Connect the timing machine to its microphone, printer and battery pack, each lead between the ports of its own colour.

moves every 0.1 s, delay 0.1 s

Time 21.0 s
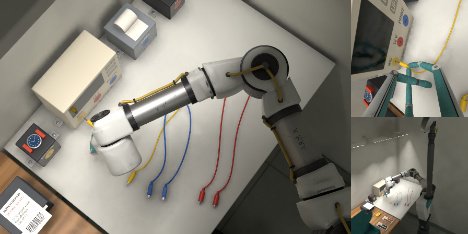C574 R445845342469584544549554432032t500554654i506499696m492502697e545763349

R496499502
R496499502
R496499501
R497498501
R498498500
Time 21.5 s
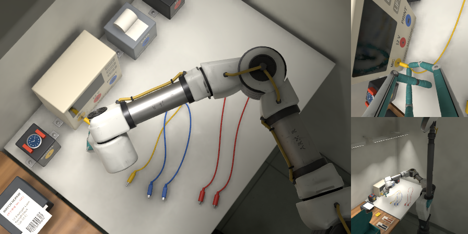C574 R443845343469584544549554431032t500554654i506500697m493503697e544763349

hold
hold
R498498501501494500500
R497498503501489500500
R497497505500484500500
R497497506500483500500
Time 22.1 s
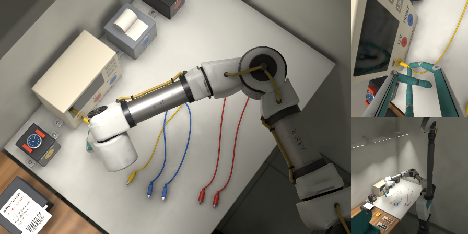C574 R442845344467584543552554434033t500554654i507502697m493504698e545763349

R496497507500482501500
R495497506500482501500
R495497505500487501500
R496497504501492501500
Ri487493494
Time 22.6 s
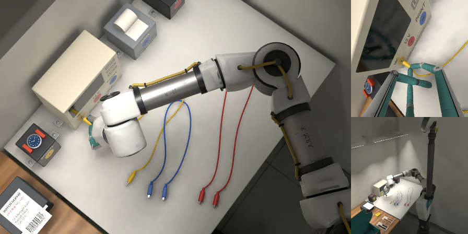C574 R441845345459585533566553447034t500554654i505506697m493506698e552764352

hold
hold
R496498502
R494497504
R493497505
